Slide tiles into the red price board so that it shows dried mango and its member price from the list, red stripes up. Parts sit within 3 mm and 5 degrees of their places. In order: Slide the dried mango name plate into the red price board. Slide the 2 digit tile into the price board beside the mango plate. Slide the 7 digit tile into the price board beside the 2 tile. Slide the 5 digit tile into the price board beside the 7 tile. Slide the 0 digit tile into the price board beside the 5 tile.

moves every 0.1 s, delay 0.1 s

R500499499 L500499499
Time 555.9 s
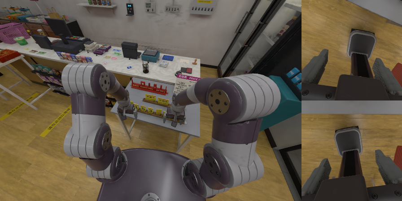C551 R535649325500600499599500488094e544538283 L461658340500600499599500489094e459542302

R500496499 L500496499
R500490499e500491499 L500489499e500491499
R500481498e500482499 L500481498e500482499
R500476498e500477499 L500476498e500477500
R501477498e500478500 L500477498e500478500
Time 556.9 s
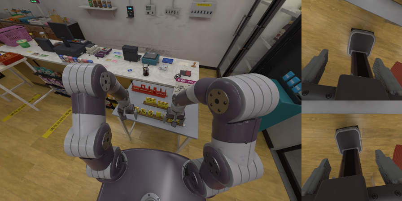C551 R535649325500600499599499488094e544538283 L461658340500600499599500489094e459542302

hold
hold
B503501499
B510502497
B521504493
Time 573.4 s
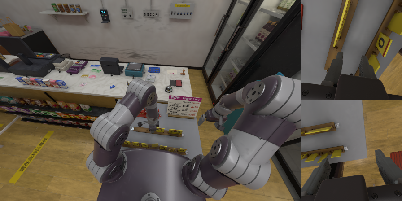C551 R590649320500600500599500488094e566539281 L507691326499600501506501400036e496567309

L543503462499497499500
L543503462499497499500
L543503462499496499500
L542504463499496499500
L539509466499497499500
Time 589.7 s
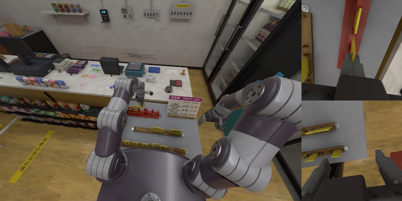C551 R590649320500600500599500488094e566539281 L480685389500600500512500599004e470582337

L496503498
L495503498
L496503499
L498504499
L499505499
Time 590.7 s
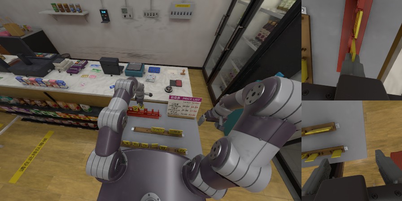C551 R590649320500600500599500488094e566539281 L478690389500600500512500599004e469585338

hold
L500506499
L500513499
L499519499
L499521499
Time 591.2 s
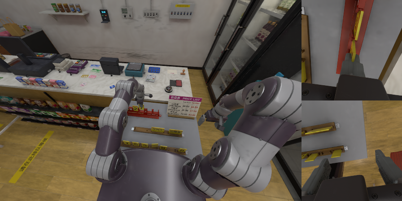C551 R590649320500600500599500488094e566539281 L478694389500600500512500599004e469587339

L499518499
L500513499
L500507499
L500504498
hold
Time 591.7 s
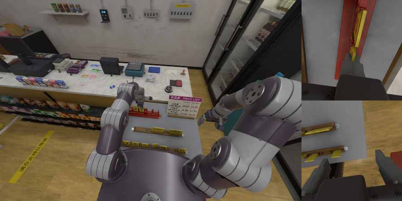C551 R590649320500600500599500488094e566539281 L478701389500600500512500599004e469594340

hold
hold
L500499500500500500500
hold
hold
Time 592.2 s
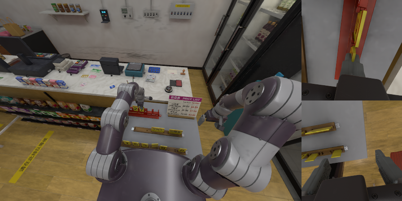C551 R590649320500600500599500488094e566539281 L478701389500600500512500599004e469594340

hold
hold
hold
hold
hold
hold
L500499499500500500526
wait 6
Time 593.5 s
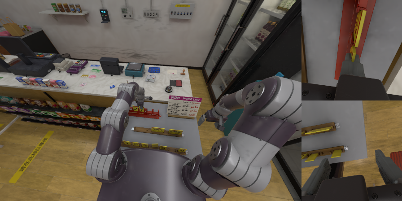C551 R590649320500600500599500488094e566539281 L478701389500600500512500599027e470594340

hold
L499496498
L498490498
L498480497
L499467496
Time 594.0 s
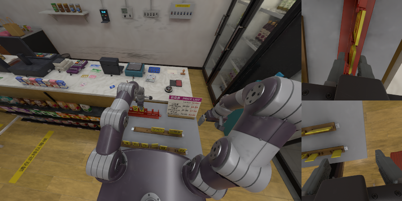C551 R590649320500600500599500488094e566539280 L478697388500600500512500599030e469590339

L499466486
L497478468
L495492453499500500506
L494500446
L494504444
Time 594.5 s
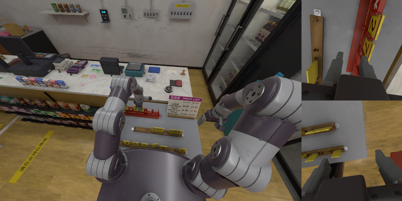C551 R590649320500600500599500488094e566539281 L476688372500600500512500599036e468573331

L494505444
L495506444
L495506443
L495505443
L494505443
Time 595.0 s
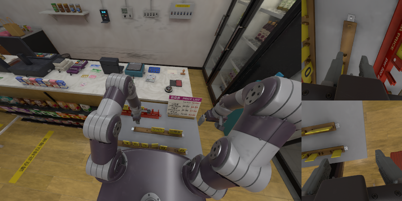C551 R590649320500600500599500488094e566539281 L474691343500600500512500599036e469566323

L494505444
L495506444
L495509447
L495513452500501500500
L497516465
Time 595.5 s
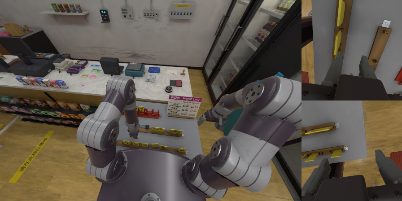C551 R590649321500600500599500488094e566539281 L471695315500600501513499599036e472568319

L498517481
L499513493
hold
hold
L499499499
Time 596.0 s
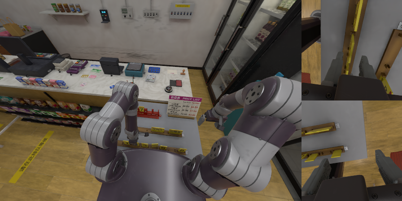C551 R590649320500600500599500488094e566539281 L471701310500600500513500599036e474574320

hold
L498502498
L496505498
L496511498
L497518498
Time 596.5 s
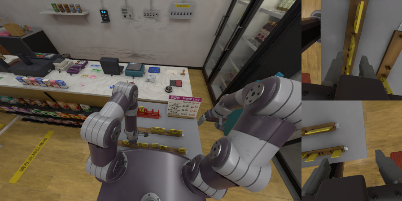C551 R590649321500600500599500488094e566539281 L470703310500600500513500599036e474577322

L498519499
L499515499
L499509499
hold
hold
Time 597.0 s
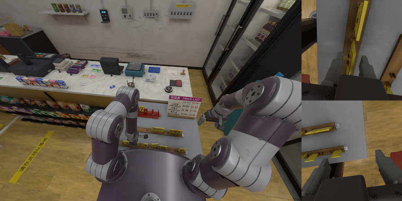C551 R590649320500600500599500488094e566539281 L469710310500600500513500599036e474584325

hold
L500499499500500500464
hold
hold
hold
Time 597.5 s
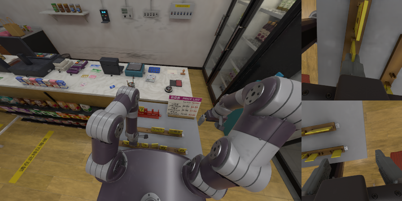C551 R590649320500600500599500488094e566539281 L469710310500600500513500599004e474584324

L499496499
L499489499
L499478499
L499466498
L500456499
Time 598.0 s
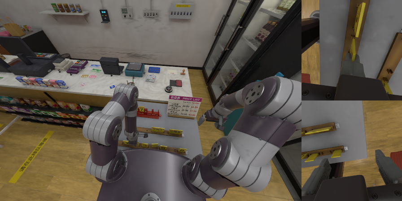C551 R590649320500600500599500488094e566539281 L469701309500600500513500599004e473575321

L500449501
L504451510
Re500501500 L509462525e496463483
Re500502500 L514475540e502480500
Re500502500 L517488549e505494512
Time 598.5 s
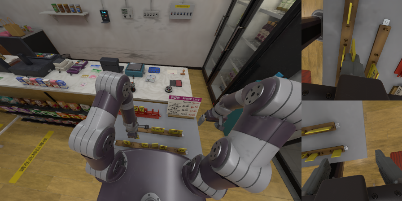C551 R590649321500600500599500488094e566540282 L472681318500600500513500599004e470555311

L519495553
L519497553
L518497552
L518496551
L518496550
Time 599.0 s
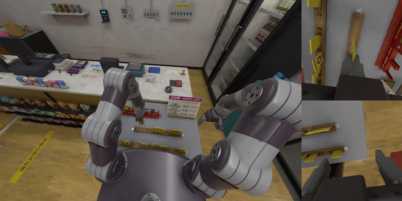C551 R590649320500600500599500488094e566540281 L483679347500600499513501599004e474558319

L519496551501499500500
L519497552
L518497552
L517498549
L516499544
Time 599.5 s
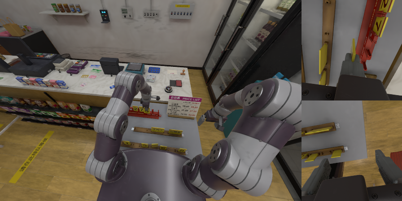C551 R590650320500600500599500488094e566540280 L493678375499600499512501599004e478570329

L512505534
L508514523
L504519513
L501519505
L500513500
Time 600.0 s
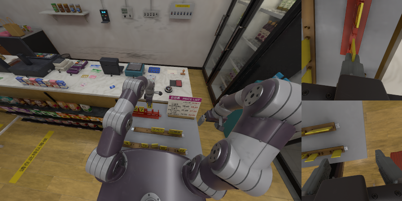C551 R590650320500600500599500488094e566540280 L498685386499600500512501599004e480583335

L499506499
hold
hold
hold
L499500498
L498502498
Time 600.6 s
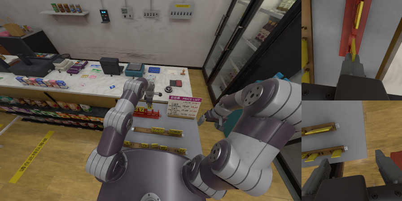C551 R590649320500600500599500488094e566540280 L498687386500600500512500599004e480584336

L497504499
L498505499
L499505499
L499504498
L499504498
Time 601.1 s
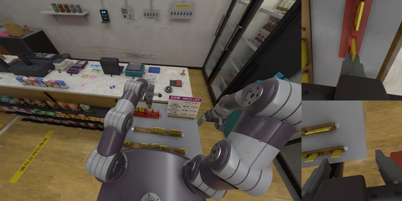C551 R590649320500600500599500488094e566540280 L497689386500600500512500599004e480586336

L499504499
hold
hold
hold
L499506499
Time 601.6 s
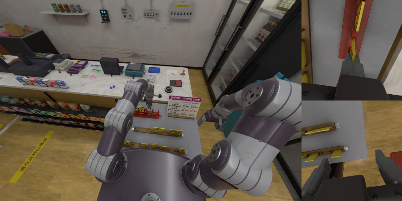C551 R590649320500600500599500488094e566540280 L497691386500600500512500599004e480587336

L499513499
L499518499
L499520499
L499518499
L499513499
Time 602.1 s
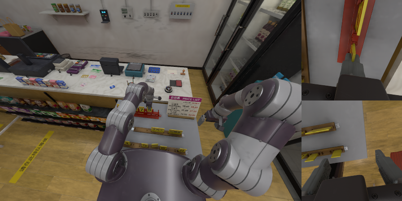C551 R590650320500600500599500488094e566540280 L497700386499600500512500599004e481594338

L500507498
L500503499
hold
L499502499
hold
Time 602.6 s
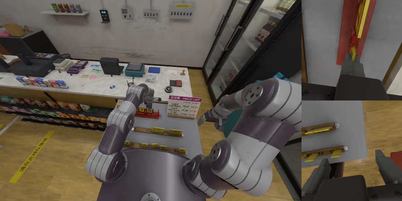C551 R590649320500600500599500488094e566540281 L497702387500600500512500599004e481596339

hold
L499499499
hold
hold
hold
hold
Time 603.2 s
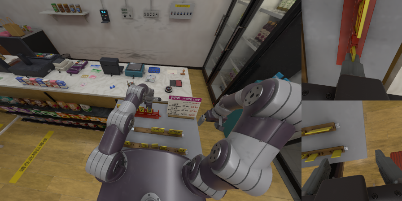C551 R590649320500600500599500488094e566540280 L497702386500600500512500599004e481596338

hold
hold
hold
L499499499500500500526
hold
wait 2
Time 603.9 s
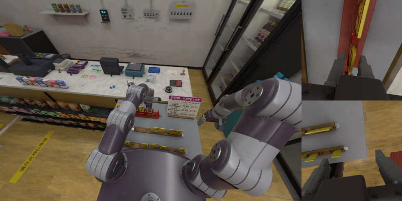C551 R590649320500600500599500488094e566540280 L497702386500600500512500599030e481596338

L499498499
L499492499
L499484498
L500472497
L500465491
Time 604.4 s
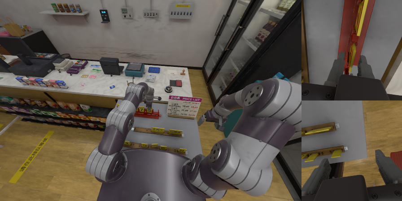C551 R590650320500600500599500488094e566540280 L497695386500600500512500599030e481590337

L503472475
L505486458500500499506
L507498448499498500500
L508503444499496500500
L509505443499496500500
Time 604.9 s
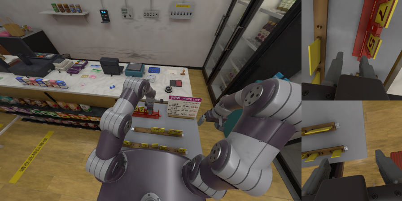C551 R590649320500600500599500488094e566540281 L500689366500600501510499600036e484574328

L508506443499496500500
L508506444499496500500
L508506444499495499500
L508506443499495499500
L508505443499496500500
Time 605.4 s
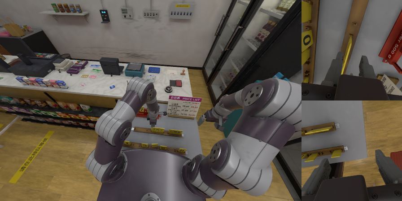C551 R590650320500600500599500488094e566540281 L505692337500600500502500600036e491568317

L508505443500496500500
L508507444500496500500
L507512448499496500500
Re500499500 L506516457499496500500e517513477
Re500499500 L503518473e508517482
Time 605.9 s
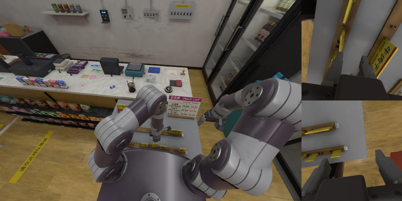C551 R590649321500600500599500488094e566540281 L509697311500600500495500600036e502570305

Re500499500 L501515488e502516490
Re500499500 L499509496e499509496
hold
hold
hold
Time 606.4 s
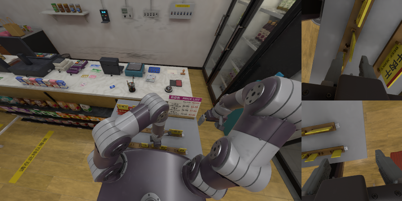C551 R590649320500600500599500488094e566539281 L509700307500600500494500600036e502573302

L496502499
L493507498500501500500
L494515498e505514507
L496519499e508519509
L498518500
L499513499501500499464
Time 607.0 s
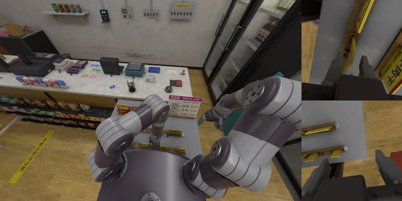C551 R590649321500600500599500488094e566539281 L507707307499600500495500600036e505581305

L499506499
hold
L498500499500500500500
L498499499
L499493499
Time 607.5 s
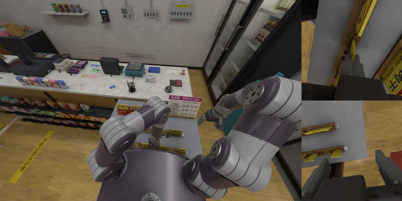C551 R590649321500600500599500488094e566539281 L507710307500600500495500600004e505582305

L499484499
Re500501500 L499472499e495473496
Re500502500 L499462499e493464494
Re500502499 L498454500e487457490
L498451501500501500500
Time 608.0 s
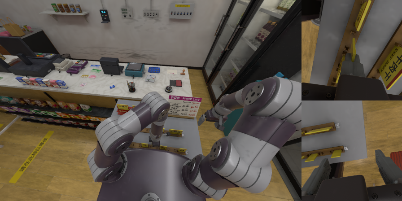C551 R590649321500600500599500488094e566540281 L507697307500600500495500600004e501567302

L499457509500509501500
L500468519500519501500
L500481527500532501500
L501490531500543500500
L501496535500548500500
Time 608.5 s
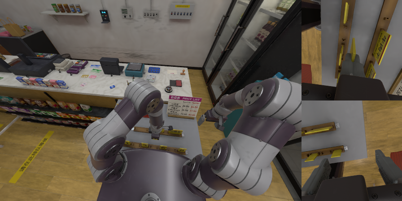C551 R590649321500600500599500488094e566540281 L508680316500600500530500595004e492556302

L501497539501549500500
L500497539501549501500
L501497539501549501500
L501497539501549500500
L501497539501549500500
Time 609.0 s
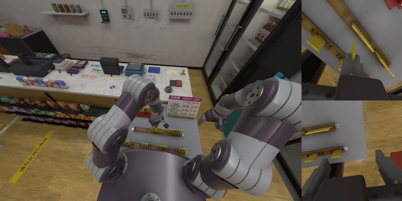C551 R590649320500600500599500488094e566540281 L509679337500600499593500537004e489560312

L501497539501550500500
L501497539501550500500
L501497539501549500500
L501497539501549500500
L501497539501549500500
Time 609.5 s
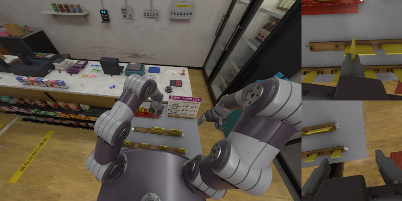C551 R590649320500600500599500488094e566540281 L511678358500600499586499449004e488567321

L501497538501549500500
L502498538502549500500
L502498536502549500500
L501499528501544500500
L500502519501536500500
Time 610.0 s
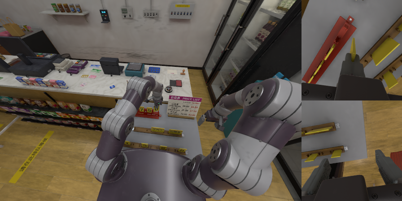C551 R590649320500600500599500488094e565540280 L512677378500600500515500401004e487577329

L500510514501522500500
L500517513501509500500
Re500502501 L499519508e503518510
L499517503
L499510499
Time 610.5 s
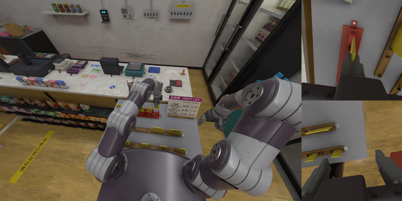C551 R590650320500600500599500488094e565541280 L512684385500600500487500401004e488587334

hold
hold
hold
L499499499
L498500499
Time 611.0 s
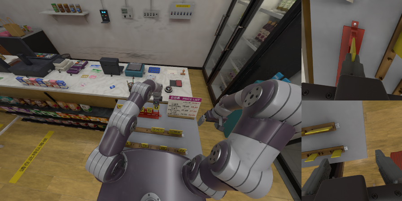C551 R590650320500600500599500488094e565541280 L512686385500600500488500401004e488587334

L496501499
L495502498
L497503498
L498505499
L499505499
